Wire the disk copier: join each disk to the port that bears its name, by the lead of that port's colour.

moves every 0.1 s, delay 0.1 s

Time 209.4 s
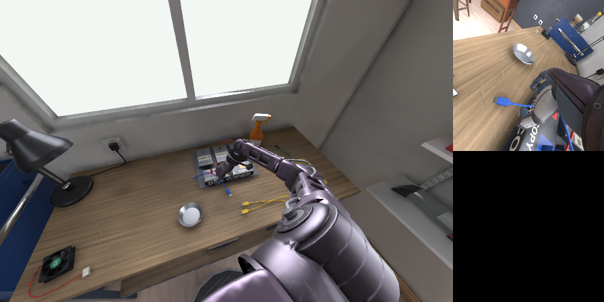C547 R492655346503600494409500459026t513512591i514566591m505536562r492534555l482533550e553600312 E461546

R501511500496493504500t500508500i500497499e491498505
R503516501495490506500t501513497i502488496m500500499r500500499l500500499e484500508
R503518501495488507500t501506500i501495500m500500501r500500501l501500500e480501508
R502519498495490506500t500499501m500500501r500500501l500500501e480502507
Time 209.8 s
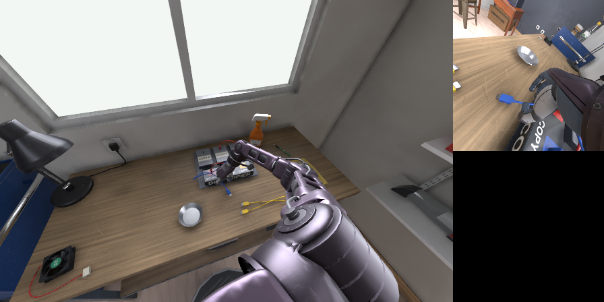C547 R493661346497599487415490449010t514524589i515556589m505536562r492534555l482533549e548600315 E461546

R502519496497493504500t500497501i499500502l500500501e484502505
R502517494t501500500i500499501e491502502
R502514494t501507497i502491497m500500499r500500499l500500499e496502500
R501508495500500500500t502518492i504482490m500500497r500500497l501500498
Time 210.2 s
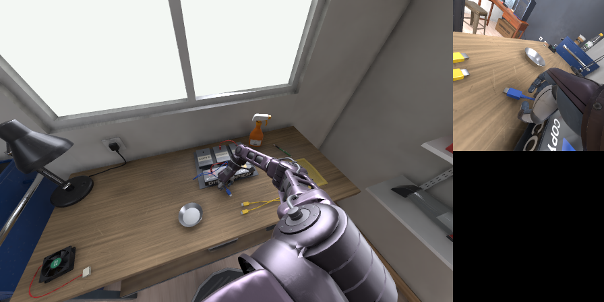C547 R493668344494599484419486444009t515524590i515554591m505536562r492534555l482533550e543601316 E461546

Rt499499501i499502501m499500500r500499500l501500500
Rt499494503m500500501r500500501l500500501
hold
hold
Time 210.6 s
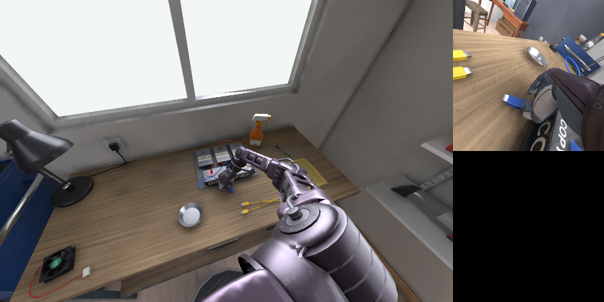C547 R494669344494598484419486444007t514526590i515554592m505536562r492534555l482533550e543601315 E461546

Rt500497501i500501500
Rt501497501
Rt501497501
Rt501497501
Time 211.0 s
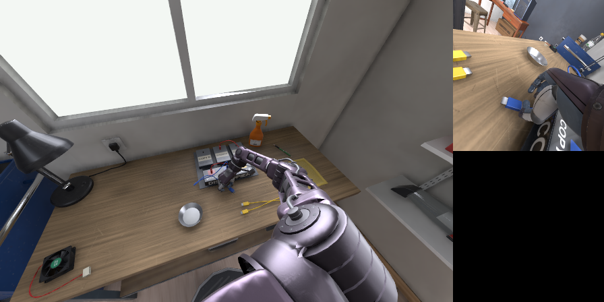C547 R494669344494598484419486444009t514524590i515555592m505536562r492534555l482533550e543601315 E461546

hold
hold
R499500500t500501501i500496500
R498499500t500504500i500495500
Rt500504500i500495500
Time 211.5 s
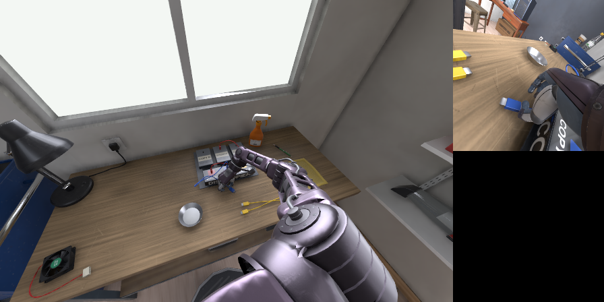C547 R493669344494598484419486444009t514524591i515553592m505536562r492534555l482533550e543601316 E461546

Rt500504500i501495500
Ri501495500
Rt500502500i501495500
Rt500497500i500495500
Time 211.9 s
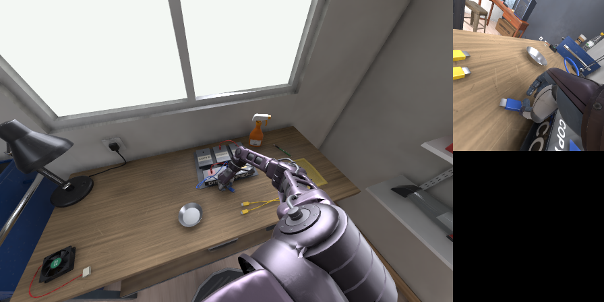C547 R493669344494598484419486444001t514528591i516547592m505536562r492534555l482533550e543601316 E461546

Ri500495499
Ri501495499
Ri501495499
Rt500504499i500498499
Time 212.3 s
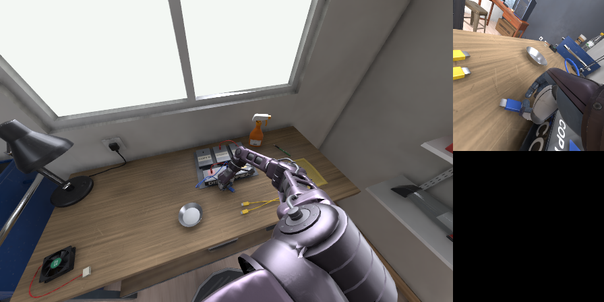C547 R493668344494598484419486444001t514525591i516541591m505536562r492534555l482533550e543601316 E461546

Rt501508497i501497497m500500498r500500498l500500498
Rt501509497i501496497m500500497
Rt501507498i501496497r500500497l501500498
Ri500495497m500500497l501500498
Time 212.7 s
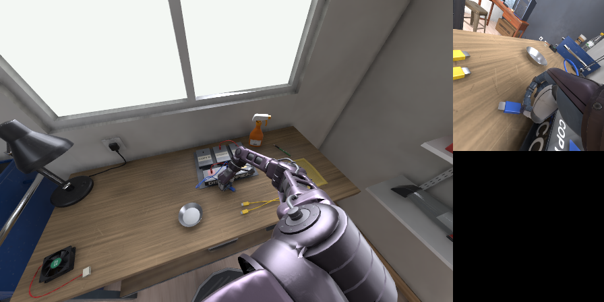C547 R493668344494598484419486444000t515531589i517539590m505536560r492534554l482533548e543601316 E461546

Ri501495497m500500497r500500498
Rt500506498r500500498l500500498
Rm500500497r500500498l500500498
Rt501506498r500500498
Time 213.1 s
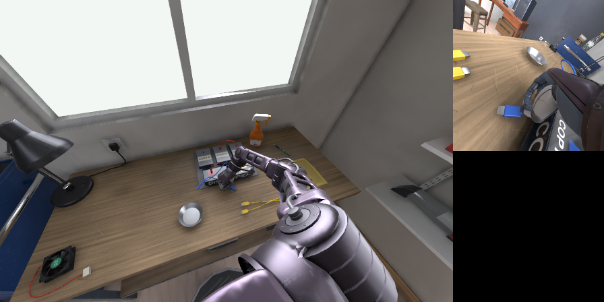C547 R493668344494598484419486444000t515531590i517539590m506536557r492534551l483533547e543601316 E461546

Ri501494496m500500498r500500498l500500498
Rm500501498r500501498
R500498499m500500499r500500499e503496502
R501490497501500500500t500500499i500502499m500500501r500500501l500500501e512491503
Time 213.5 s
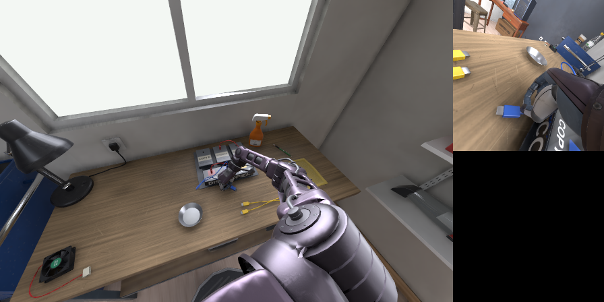C547 R493668344494598484419486444000t514531590i517539591m506537554r492534549l482533544e543600316 E461546

R503482495504500501500t499490501i498516501m500500505r500500503l500500503e524487500
R508480493511502503500t499484501i497525501m500499507r500500503l500500505e540483494
R512482493518503505500t499484501i497522501m500499506r499501504
R515485494522503506500m500500504r499501503l500500503
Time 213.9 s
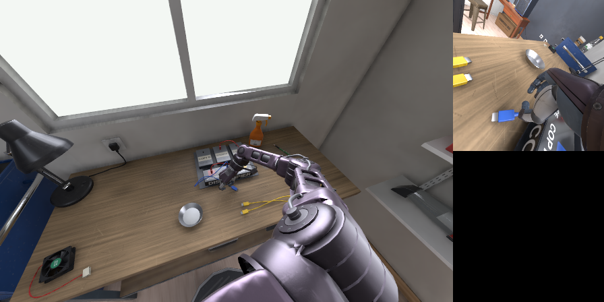C547 R496662343490600497418491444019t513517591i514562592m506536560r492534552l482533549e557594314 E461546

R514487495523503506500r500500503
R510490496519502505500
R506493497514501504500
R503496498
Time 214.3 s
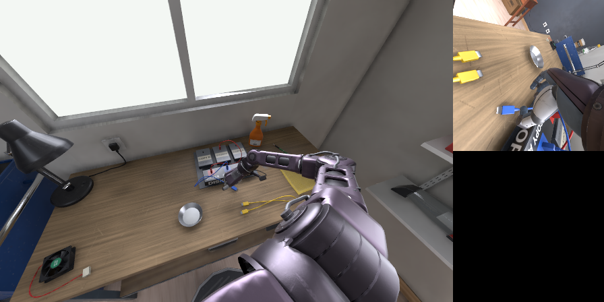C547 R500657343484596524416500445025t513513591i513566592m506536562r492534555l482533550e570585310 E461546

hold
hold
hold
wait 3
R501504501501495500500t500503499i500497499
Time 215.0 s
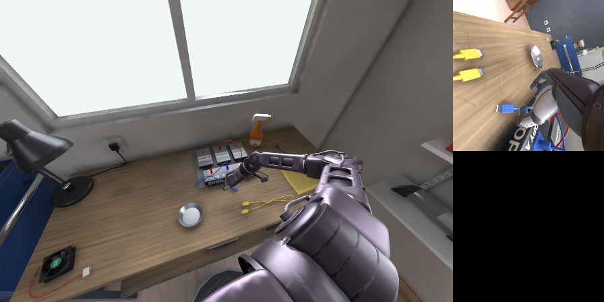C547 R501657342483595525416500445025t513513591i513566592m506536562r492534555l482533550e571584310 E461546

R502507503501488500500t501513497i502487496m500500498r500500498l500500499
R504511504500482500500t500505499i500495499m499500500r499500500l501500500
R505513505500478500500t501514496i502487496m500500498r500500499l500500498
R505513505500477500500t500496501i499504502m500500501r500500501l500500501
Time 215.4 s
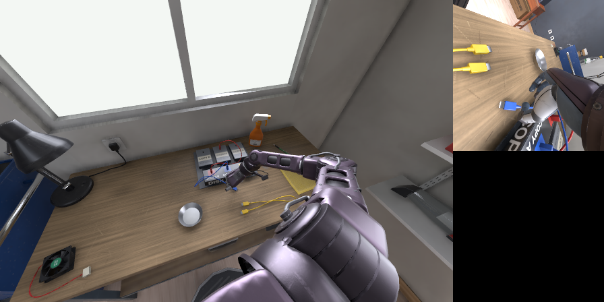C547 R502660344479595522427500431013t514521589i514558590m505536561r491534555l482533550e567590310 E461546

R505513505500478500500l500500501
R503514504500483499500
R501515503500488499500
R499515502
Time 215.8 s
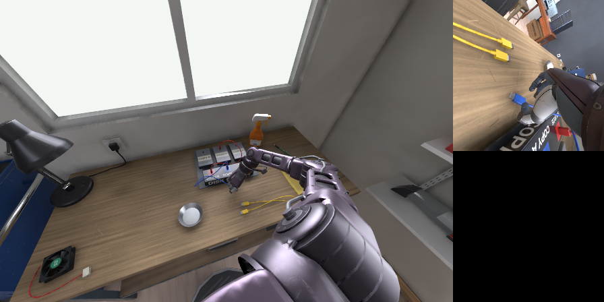C547 R503666345473595516448500414018t514518590i514561591m505536562r492534555l482533550e558595312 E461546

R497515501500498500500
R498510500
hold
hold
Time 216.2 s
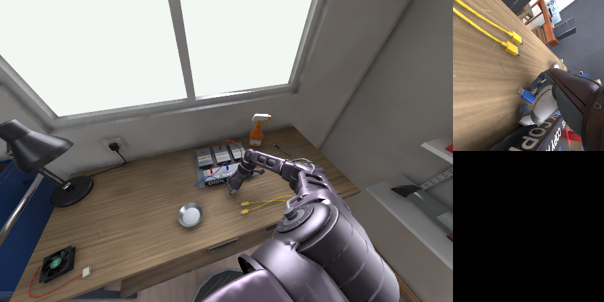C547 R503671346473595515452500413019t514518590i514561591m505536562r492534555l482533550e555598313 E461546

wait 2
R499500499t501505500i501495500
R499501499
hold
Ri500496500
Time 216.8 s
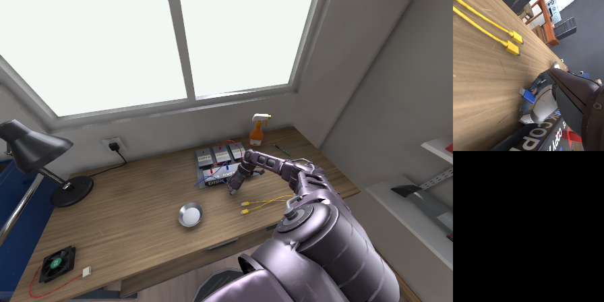C547 R503671346473595515451500413013t514521590i514558591m505536562r492534555l482533550e555598313 E461546

Rt500501500i500496500
Rt500502500i500496501
Rt500503500i500496501
Ri500496501
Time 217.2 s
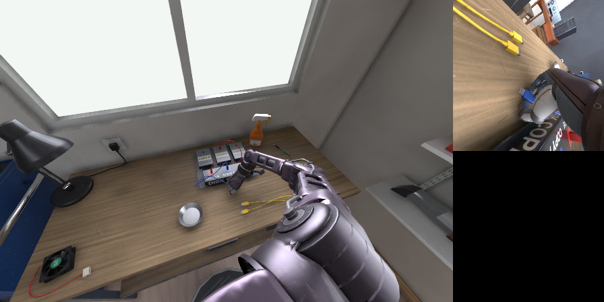C547 R503671346473595515451500413009t515524590i515554591m505536562r492534555l482533550e555598313 E461546

Rt500503500i501496500
Rt499500500i500499500
Rt500501499i500498499l500500499
Rt501504498i501496498m500500498r500500498l500500498
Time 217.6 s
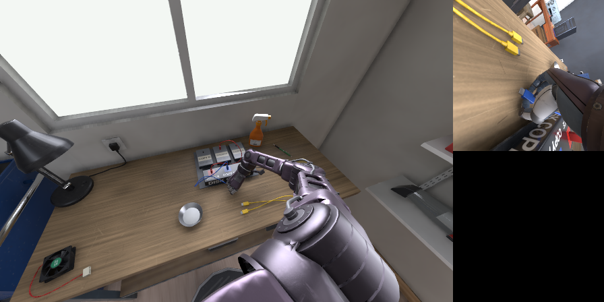C547 R503671346473595515451500413006t514525590i515552591m505536562r492534555l482533550e555598313 E461546

Rt501505498i501495498m500500497l501500498
Rt501505498i501495498r500500497l501500498
Rm500500497l501500498
Rr500500498l500500498
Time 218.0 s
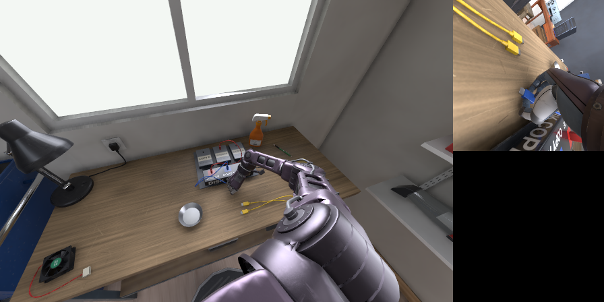C547 R503671346473595515451500413005t515526590i515551590m505536559r492534553l483533548e555598313 E461546

Rm500500497r500500498l500500498
Rr500500498l500500498
hold
Ri500495499m500500498r500500498l500501498
hold
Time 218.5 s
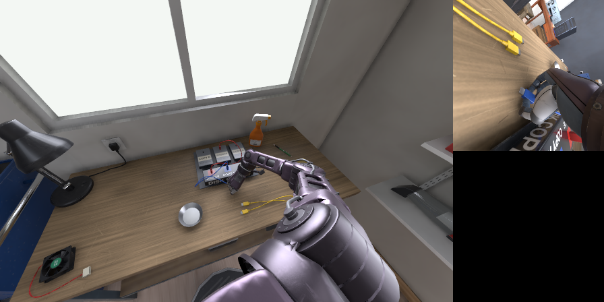C547 R503671346473595515451500413005t515526589i515551590m505536556r492534550l482533545e555598313 E461546

R497498495500505499500
R495496490500512498500m500501498r500501499l500501499
R492492484499518498500t500504499i501496499
R490490480498522498500t500502500i501498499m500501499
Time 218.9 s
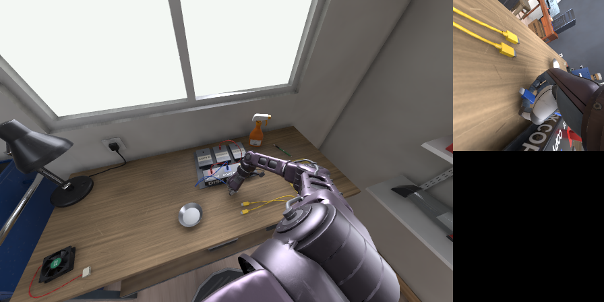C547 R502670344477596517443501418005t515526590i515550591m505537553r492534548l482535543e558597311 E461546

R488491478497524498500m500500502r499501501l500500501e522486494
R487493477497525498500i500498499l500499502
R487496478496524498500t500503499i500497499m500499502
R486498478495524498500m500500501
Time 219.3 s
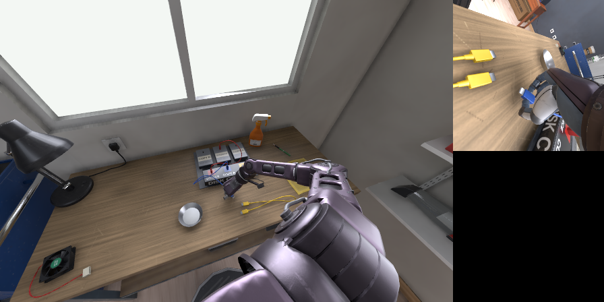C547 R497667335487597520417500444006t515526590i515551592m505537555r491535549l482534545e568591308 E461546

R485500477494524498500
R485501477494524498500
R485502477494523498500
R486503478494521498500t500504499i500496498
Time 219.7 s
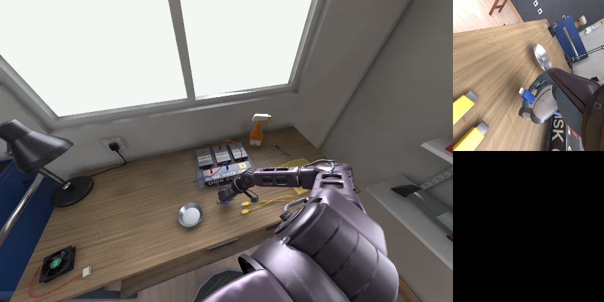C547 R492668326496599515404500473006t515526590i515551592m505537556r491535549l482534545e569591307 E461546

R489504479495517499500m500500499l501501499
R492506480496514499500i501496498r500501499
R495507482497510500500t500502499i500498499
R496507485498507500500m500500501r500500501l500499501
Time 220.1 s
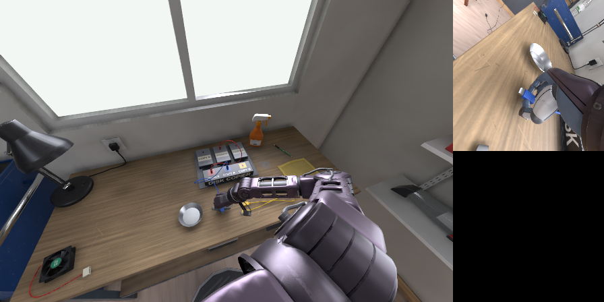C547 R489670318499600510400500492005t515526590i515551592m505537555r491536548l482535544e569597302 E461546

R498505491499504500500
Rm500500502
R499500499
hold
hold
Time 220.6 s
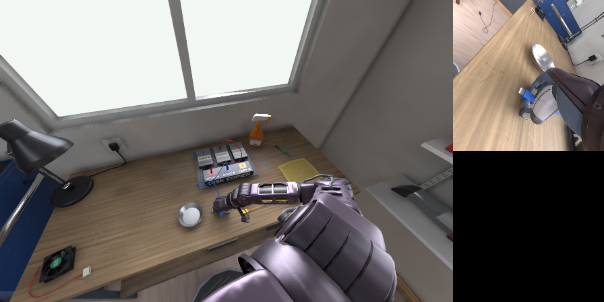C547 R488671316499600509400500496006t515526590i515551591m505537557r491535550l482534545e570599300 E461546

Rt500501500i500499500
Rt500500501i500499500
Rt500498500i500502500
Rt500496500i500505500
Rt499491499i498512499m500500501r500500501l500500501
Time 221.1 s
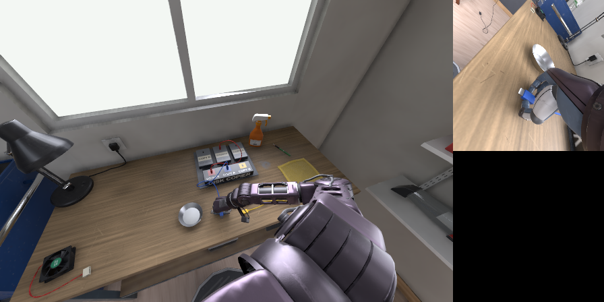C547 R488671316499600509400500496008t514524591i515552591m505537557r491535550l482534545e570599301 E461546

Rt499488500i498517499m500499503l500499503
Rt499492500m500499504r500500502l501499503
Ri499504500m500500504l501499503
Ri500499501r500500502
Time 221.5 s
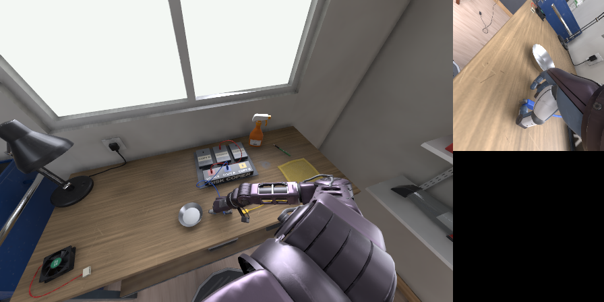C547 R488671316500600509400500496027t513513591i513568591m505536560r491535552l482533548e570599300 E461546

Ri500498501
Rr500500502l500500501
Ri500498500
R500498499
R500497499r500499501
R499491500
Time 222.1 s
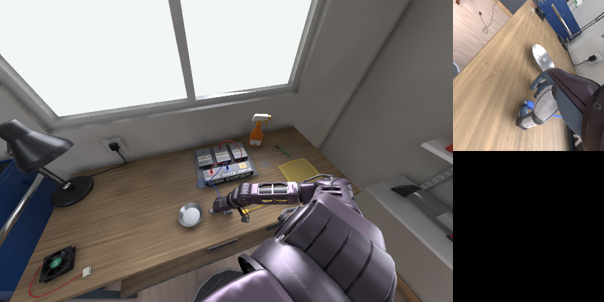C547 R489671316500600509400500496026t513512591i513565591m505537562r491535554l482532550e570598301 E461546

R499482500499500499500
R498479505495498499500i500501500r500499501
R496483512487496498500
R495488519480494497500
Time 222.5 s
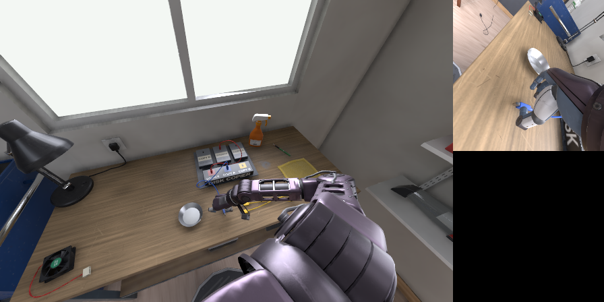C547 R488665317501600504400501494026t513512591i513566591m505537562r491534555l482532550e569594306 E461546

R494492523476493496500
R492493523475493497500
R492494520475493498500
R493495516479494499500
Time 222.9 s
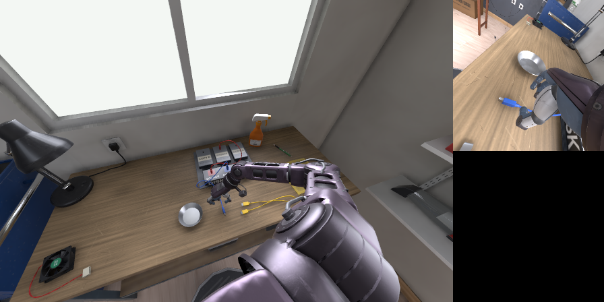C547 R486661325507596473401503485027t513512591i513566591m505537562r491534556l482532550e558596312 E461546

R495496511485496499500
R497498507491497499500
hold
R500500500
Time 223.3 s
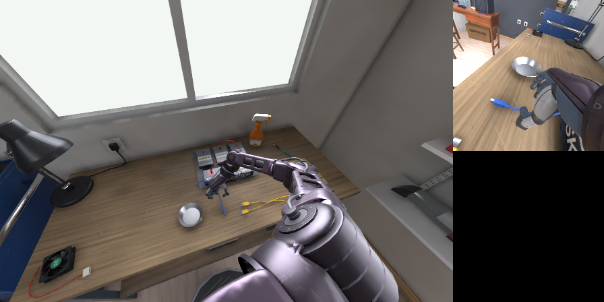C547 R485660328509589456402500479027t513512591i513566591m505537562r491534556l482532550e549599315 E461546

hold
hold
hold
R504506493496497499500t501506500i501494500
R508512487493494498500t501509500i501495500e492503502
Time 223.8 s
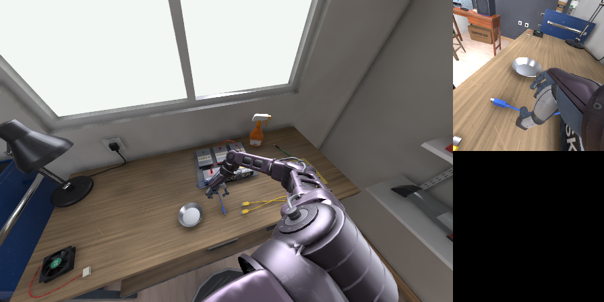C547 R486661328511588455403500477025t513513591i513565591m505537562r491534556l482532550e549599315 E461546

R511518483491492497500t501513497i502488496m500500499r500500498l500501499e488503503
R511520484491492497500t500506500i500495500m500500501r500500499l500501500e486503503
R508520488494494498500t500501500i500496501m500500501e486504502
R504517493t500504499i501491498m500500499l501500500e489503502
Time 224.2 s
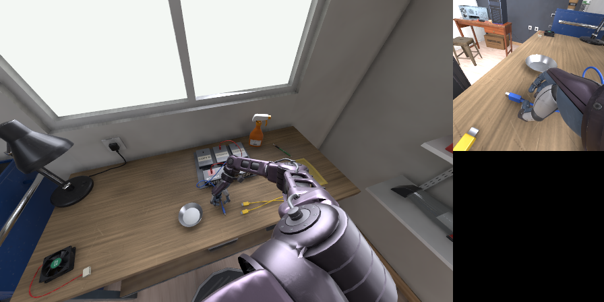C547 R490668322518582446405500468010t514523590i514556591m505537562r491534555l482533550e544600316 E461546

R501510497t500498501i500499501m499500500r500500501l501500500e495501501
Rt501505498i501494498m500500499r500501500
R500500499500500500500t500498501i499504502m500500501r500500501
hold
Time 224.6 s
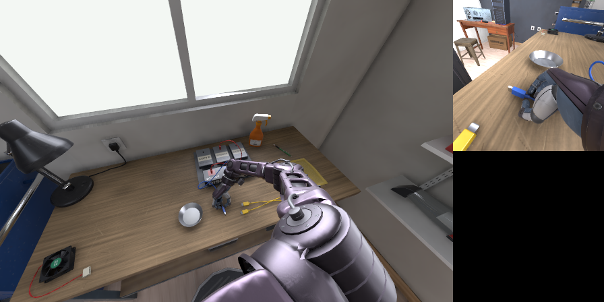C547 R490671321519582446406500467005t515526589i515551590m505537562r492534555l482533550e543601316 E461546

hold
hold
R499501498t500505500i500495500
R498502497
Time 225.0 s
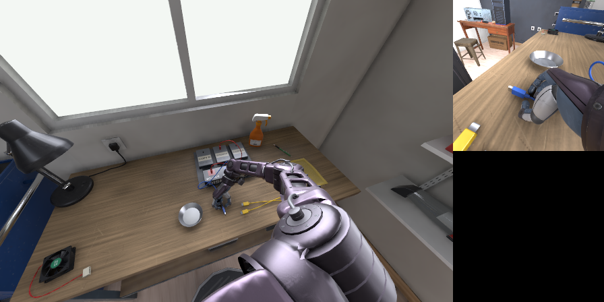C547 R491671321519582446406500467008t514524591i515554592m505537562r492534556l482533550e543601316 E461546

R498502498i501495500
R499502498i501495500e498498502
Ri501495500
Rt499496500i500495500
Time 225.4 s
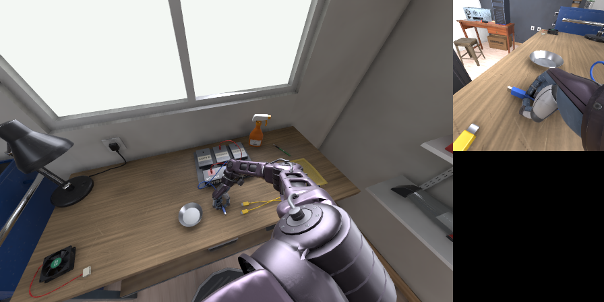C547 R490671321519582446406500467001t515528590i516547592m505537562r492533556l483533550e542600316 E461546

Ri500495499
Rt500497500i501495499
Ri501495499
Ri500499500
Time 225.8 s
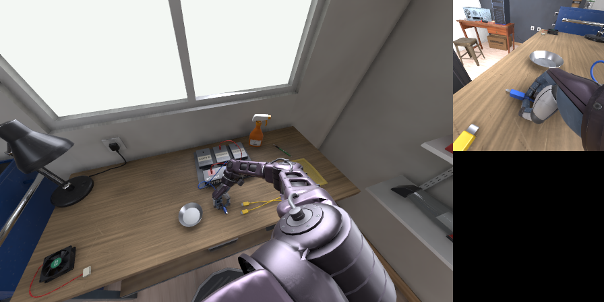C547 R490671321518582446406500467001t515525590i516542591m505537562r492533556l483533549e542600316 E461546

Rt500503499i500498498m500500499r500500499
Rt500507498i501495497m500500497r500500497l500500498
Ri501495497
Rt501507498i501494497m500500497l500500498
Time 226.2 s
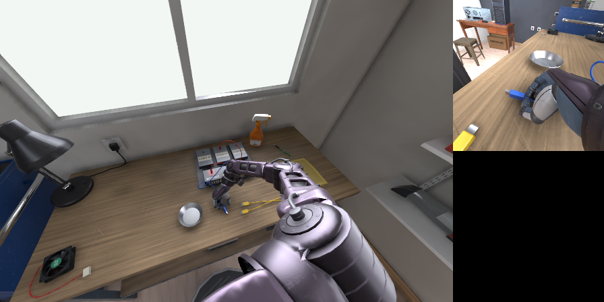C547 R490671321518582446406500467000t515527590i517541591m505537560r492533554l482533548e543600316 E461546

Rt500507498i500494496m500500497r500500498l500500498
Rr500500498
Rm500500497r500500498l500500498
hold
